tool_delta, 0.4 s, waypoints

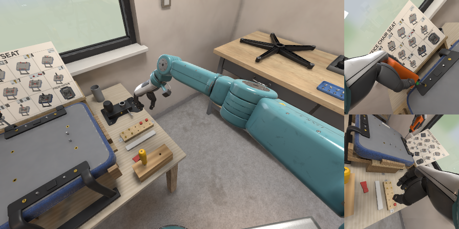R -113 461 458, 0 100 0, -99 0 13, 26, tips 15 26 124, 24 67 126, 6 67 125. L -670 373 376, -4 100 0, 49 3 -87, 33, tips 28 -20 123, 22 -71 125, 6 -66 124. Base. Camera 746, 0 75 67, 100 0 0

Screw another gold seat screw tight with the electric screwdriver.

R499501501500500500499t500501500m500499500 L500501493499498475486t490458483i499524492m500515493 B500500500
